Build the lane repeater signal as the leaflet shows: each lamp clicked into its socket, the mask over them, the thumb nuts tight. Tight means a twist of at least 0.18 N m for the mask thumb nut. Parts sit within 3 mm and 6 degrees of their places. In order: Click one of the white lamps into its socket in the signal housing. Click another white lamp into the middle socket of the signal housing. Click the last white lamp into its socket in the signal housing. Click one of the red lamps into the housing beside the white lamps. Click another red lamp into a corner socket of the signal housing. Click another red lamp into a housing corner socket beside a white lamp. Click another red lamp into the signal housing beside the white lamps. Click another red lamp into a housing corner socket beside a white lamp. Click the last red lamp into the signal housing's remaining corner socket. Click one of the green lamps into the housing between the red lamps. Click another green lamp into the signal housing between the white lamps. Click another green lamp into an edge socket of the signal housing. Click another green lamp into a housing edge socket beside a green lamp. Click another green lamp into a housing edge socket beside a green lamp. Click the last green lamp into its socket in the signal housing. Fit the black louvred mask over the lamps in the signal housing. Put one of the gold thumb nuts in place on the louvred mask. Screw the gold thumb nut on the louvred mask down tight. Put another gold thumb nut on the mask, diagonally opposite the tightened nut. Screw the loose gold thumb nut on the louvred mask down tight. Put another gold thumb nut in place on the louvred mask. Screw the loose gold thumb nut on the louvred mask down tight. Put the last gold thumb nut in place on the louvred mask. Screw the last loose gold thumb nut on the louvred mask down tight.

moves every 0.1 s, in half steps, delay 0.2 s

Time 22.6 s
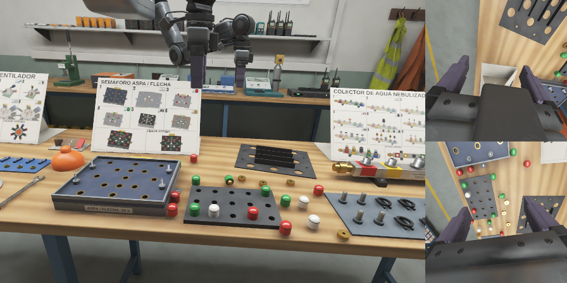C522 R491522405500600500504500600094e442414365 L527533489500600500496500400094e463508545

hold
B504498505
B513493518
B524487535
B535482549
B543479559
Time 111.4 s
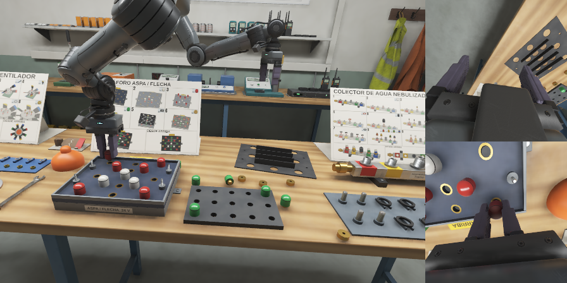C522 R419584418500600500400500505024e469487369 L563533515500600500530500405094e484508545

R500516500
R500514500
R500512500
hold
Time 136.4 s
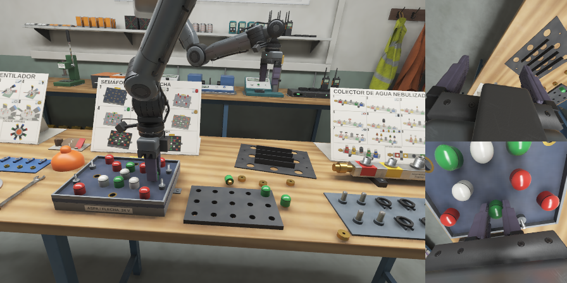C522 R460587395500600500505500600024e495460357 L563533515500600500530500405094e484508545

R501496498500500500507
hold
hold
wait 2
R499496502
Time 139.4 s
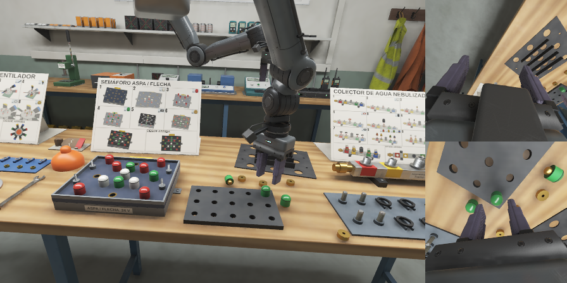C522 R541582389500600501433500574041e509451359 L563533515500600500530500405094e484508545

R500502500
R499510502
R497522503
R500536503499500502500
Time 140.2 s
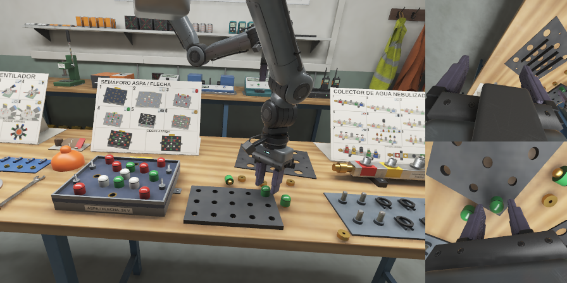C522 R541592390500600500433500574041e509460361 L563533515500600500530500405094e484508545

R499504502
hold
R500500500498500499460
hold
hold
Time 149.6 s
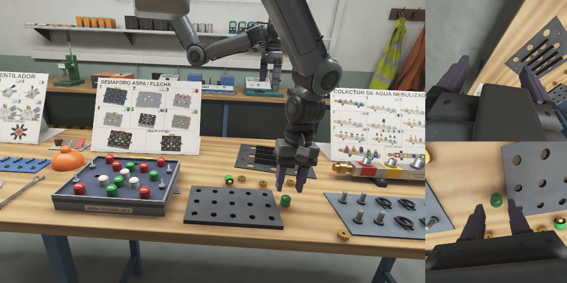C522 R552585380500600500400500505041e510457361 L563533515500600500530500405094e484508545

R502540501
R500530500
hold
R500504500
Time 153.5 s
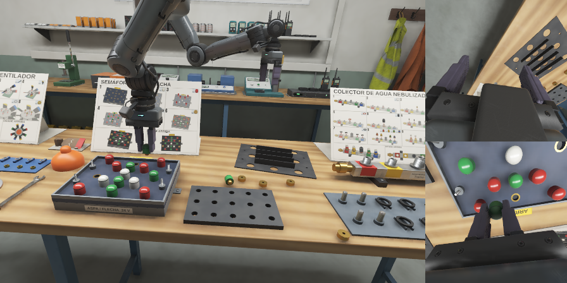C522 R447576415500600500400500505024e484470359 L563533515500600500530500405094e484508545

R488522506
hold
R500500500
hold
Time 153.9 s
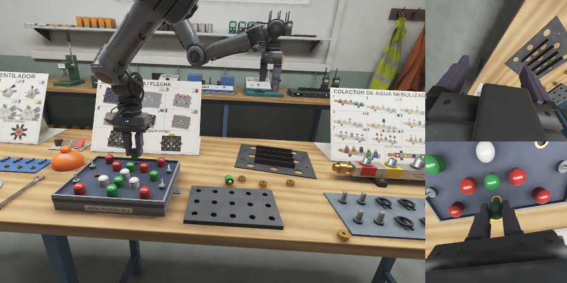C522 R440581417500600500400500505024e480475361 L563533515500600500530500405094e484508545

hold
hold
R500508500
R500518500
R500520500
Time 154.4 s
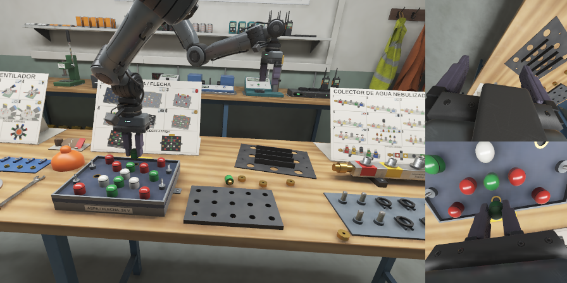C522 R440581417500600500400500505024e480476362 L563533515500600500530500405094e484508545

R500520500
R501518498
R501518498
R500518500
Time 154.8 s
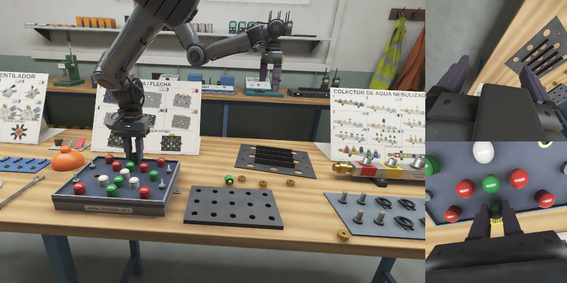C522 R440585417500600500400500505024e479477363 L563533515500600500530500405094e484508545

R500516500
R500512500
hold
R500506500
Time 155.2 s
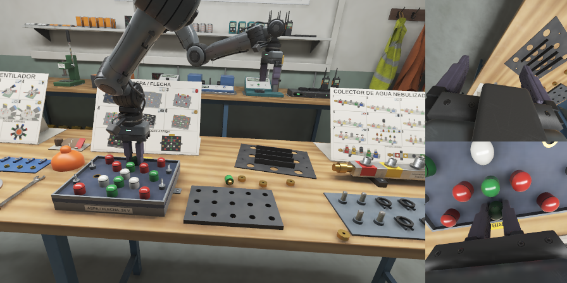C522 R440587417500600500400500505024e479478363 L563533515500600500530500405094e484508545

R500498500
hold
hold
hold
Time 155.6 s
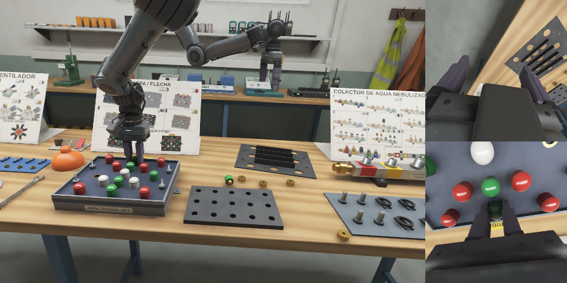C522 R440587417500600500400500505024e479478363 L563533515500600500530500405094e484508545

R500498500500500500514
R500498500500500500509
hold
hold
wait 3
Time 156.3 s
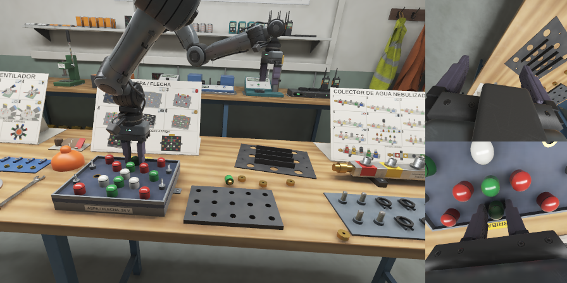C522 R440587417500600500400500505033e479478363 L563533515500600500530500405094e484508545

Re491496495
Re478488492
Re471484492
Re468484492
Re468484492
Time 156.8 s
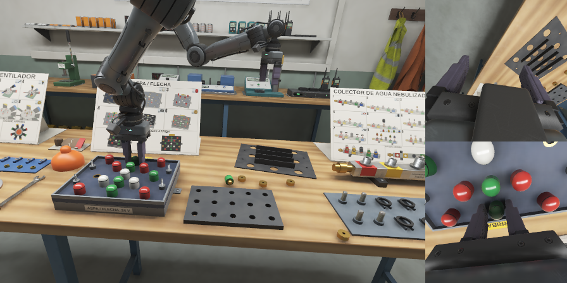C522 R440587417500600500400500505033e475476362 L563533515500600500530500405094e484508545

Re467482494
Re465482495
Re467484496
R500482500
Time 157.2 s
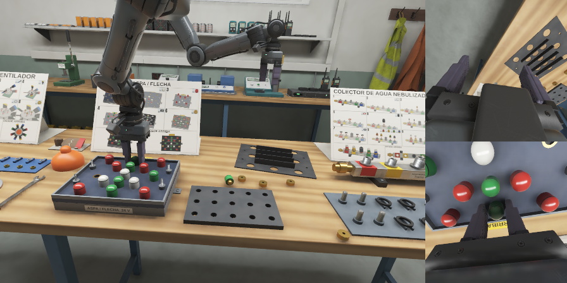C522 R440587417500600500400500505033e468472360 L563533515500600500530500405094e484508545

R502460501
R520448498497498500500
R541446494494498501500
R567460490484498500500
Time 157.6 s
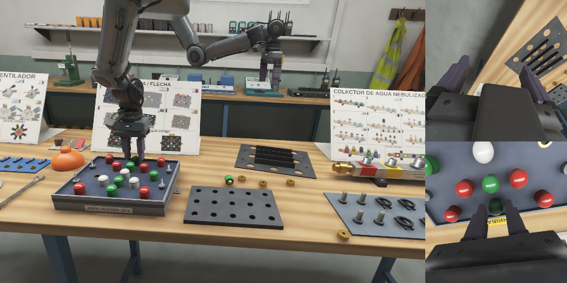C522 R442580417500600499400500505033e468467358 L563533515500600500530500405094e484508545

R588478486474496500500
R598492487472496500500
R601498486473496501500
R590500488477496500500e519506502
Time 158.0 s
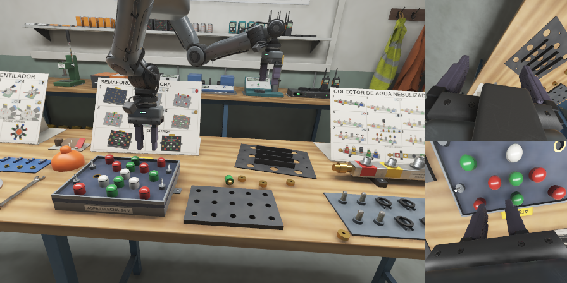C522 R457574414500599486400500502033e475466357 L563533515500600500530500405094e484508545

R576498489480496499500e492502501
R565498493484498500500e453504504
R577500488481498498500
R591498483477496500500
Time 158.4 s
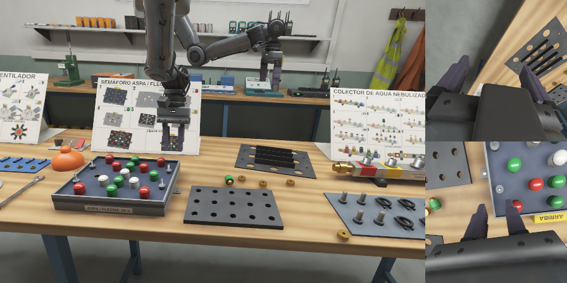C522 R476573412500595470400500499033e473467358 L563533515500600500530500405094e484508545

R604498486474496500500
R602498485473496499500
R604500486471496497500
R595506487471496497500
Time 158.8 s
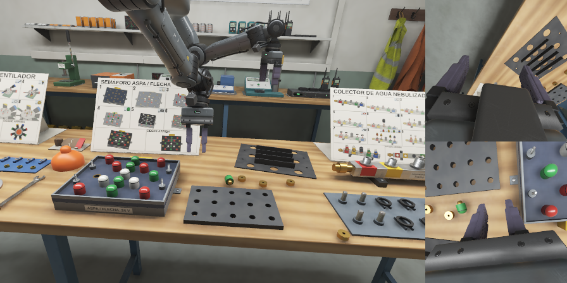C522 R498573408502587451400500496033e464479364 L563533515500600500530500405094e484508545

R576522492478496498500
R552538496
R528548497
R508552499
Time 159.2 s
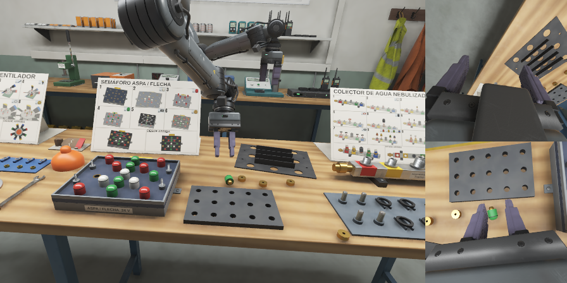C522 R514576406504579438400500494033e473490371 L563533515500600500530500405094e484508545

R502538501
hold
R498502499
hold
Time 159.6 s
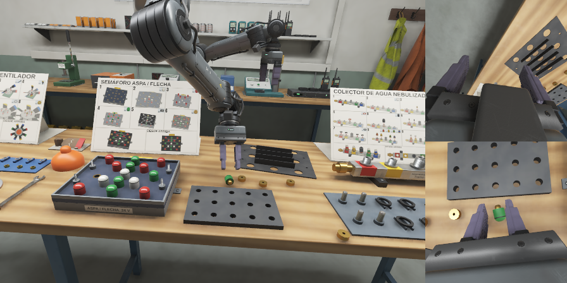C522 R516585406504579438400500494033e475493374 L563533515500600500530500405094e484508545

R500500500
R500508503500496500500
R499518502500488500500
R498528499500488500500
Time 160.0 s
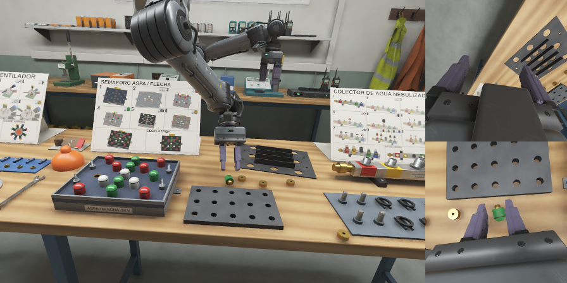C522 R516585406504579439400500494033e475493374 L563533515500600500530500405094e484508545

R500536497
R499534502
R500528503
R500518500
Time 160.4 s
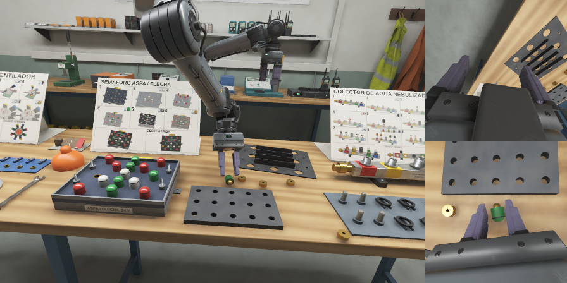C522 R516592406508579439401500488033e480494375 L563533515500600500530500405094e484508545

hold
hold
R500500500500500500467
R500500500
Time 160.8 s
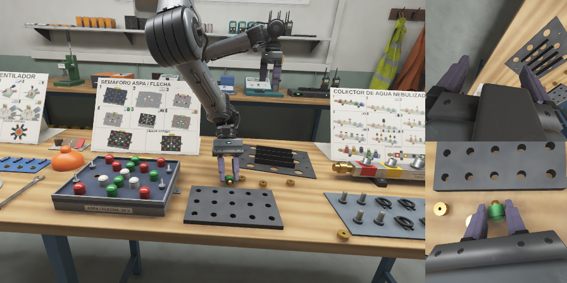C522 R516595406508579439401500488033e480495376 L563533515500600500530500405094e484508545

hold
hold
hold
hold
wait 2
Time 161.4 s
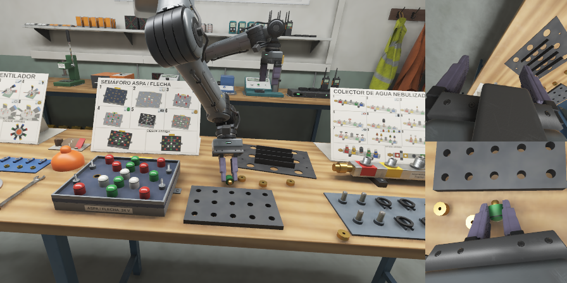C522 R516595406508579439401500488024e480495376 L563533515500600500530500405094e484508545

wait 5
Re497508507
hold
R500496500
R497480497e482502503
R497464497502500501500e470496496
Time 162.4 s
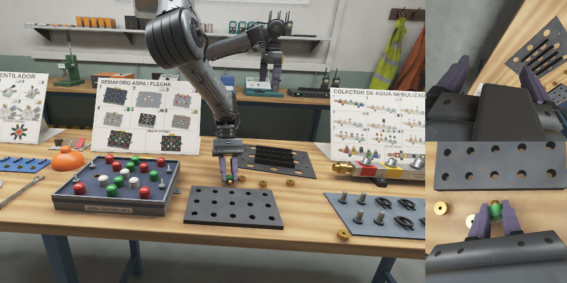C522 R516595406508579439401501488024e480496377 L563533515500600500530500405094e484508545

R498468499509500502500e460486489
R496482502517500504500e457482486
R496492505527500504500
R499498507533500504500
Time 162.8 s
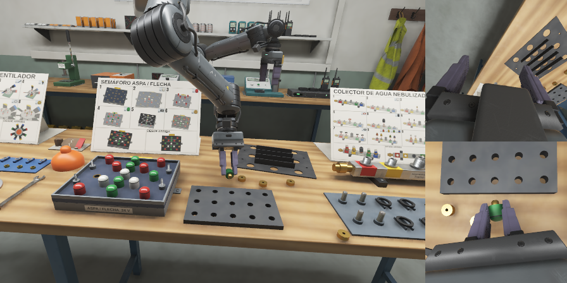C522 R515589406506583445401500488024e472494375 L563533515500600500530500405094e484508545

R498500506534500502500
R498500506536500503500
R498500506535500505500
R497500507535500505500
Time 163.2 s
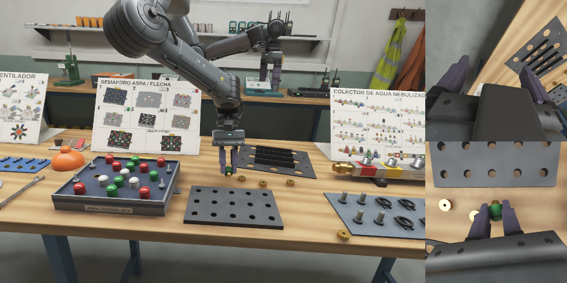C522 R515589407504595468401500488024e459490374 L563533515500600500530500405094e484508545

R498500506535500505500
R496500505535500505500
R497500507535500505500
R497498507535500505500
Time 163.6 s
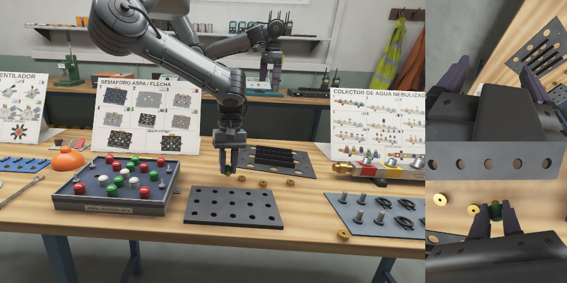C522 R514589409500600498401500487024e452489376 L563533515500600500530500405094e484508545

R496498505535500505500
R496500505535500505500
R497500507535500505500
R497498507536500503500
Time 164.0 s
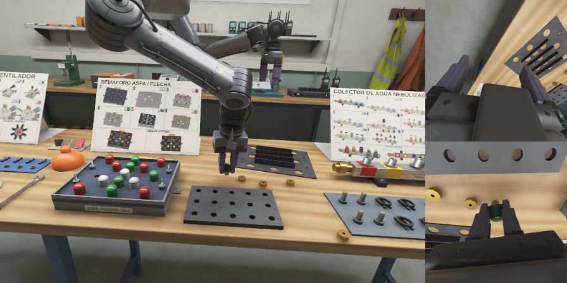C522 R513588410497597524401500487024e452487374 L563533515500600500530500405094e484508545

R498498506536500503500e519496489
R498498506535500505500
R498498506535500505500
R497498507535500505500
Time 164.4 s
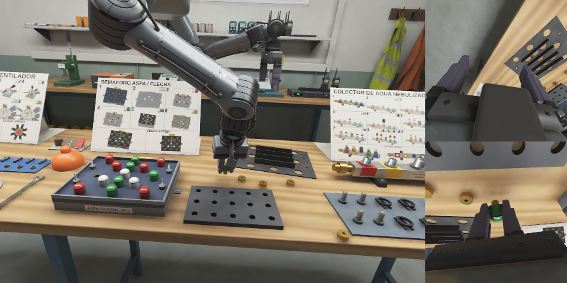C522 R513588412494588546401500487024e455487372 L563533515500600500530500405094e484508545

R498498506535500505500e540502491
R498496506535500505500e550498486
R497496503535500505500e556498488
R497502503530500504500e559502494
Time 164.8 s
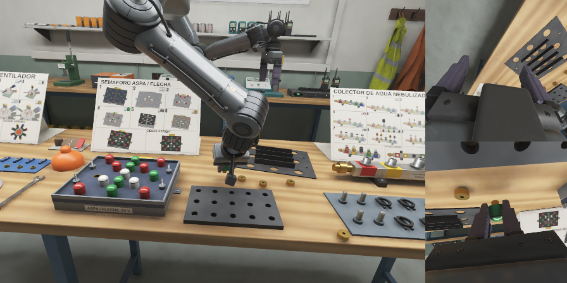C522 R512587413491573568401500488024e464488371 L563533515500600500530500405094e484508545

R498516499519500502500e551504497
R497528497e536504500
R497522497e517502501
hold
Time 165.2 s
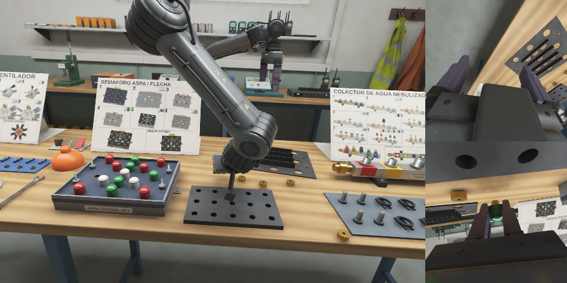C522 R512591413490561579401500488024e475489370 L563533515500600500530500405094e484508545

hold
hold
R499508502
R499514502
R502516501
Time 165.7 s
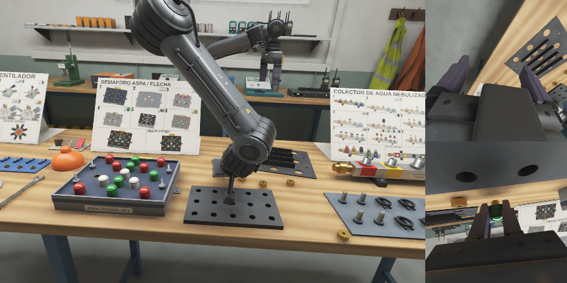C522 R511592413490562578401500488024e476489370 L563533515500600500530500405094e484508545

R500514500
R500508500
hold
hold
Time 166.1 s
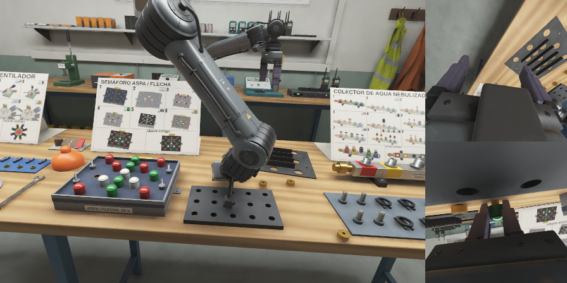C522 R511595413490561579401500488024e478491372 L563533515500600500530500405094e484508545

hold
R500502500498500499517
hold
hold
hold
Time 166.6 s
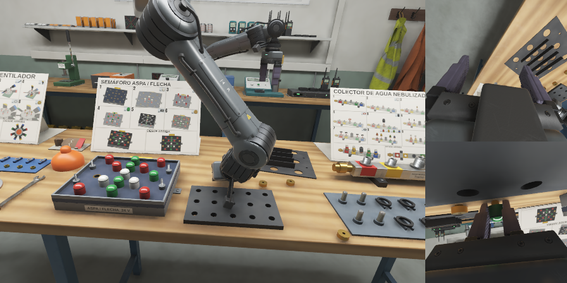C522 R511595413490562578401500487030e477491372 L563533515500600500530500405094e484508545

R498498499497500500500
R498496499486500499500
R501492496473500496500
R501488493465500495500
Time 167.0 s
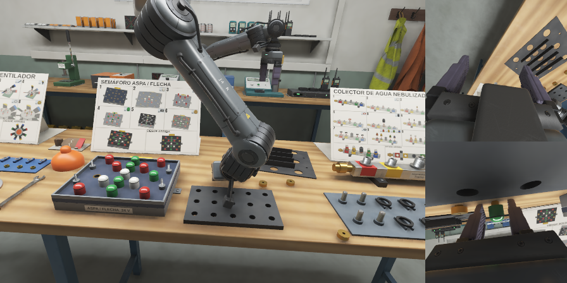C522 R511595413491565575401500487041e475489371 L563533515500600500530500405094e484508545

R501486493465500495500
R502488494465500495500
R502488494465502495500
R501488493465502495500
